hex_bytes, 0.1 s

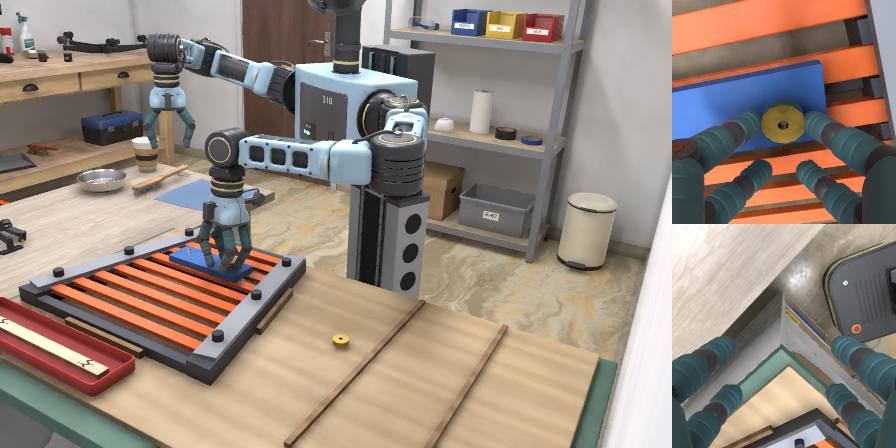R -391 390 1452, 0 100 0, 97 0 26, 60, tips 19 -38 131, 19 38 131, -19 37 131, -19 -38 131. L -194 512 1044, -6 100 -8, 75 -1 -67, 23, tips 19 19 132, 19 -21 132, -19 -16 131, -19 17 131. Base. Camera 587, 2 38 93, 100 -4 0

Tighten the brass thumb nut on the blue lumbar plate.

80080080080080080076E8008008008008008008008008008008008008017F07FF80C800880E988008008008007EC802800800800800800800800800800
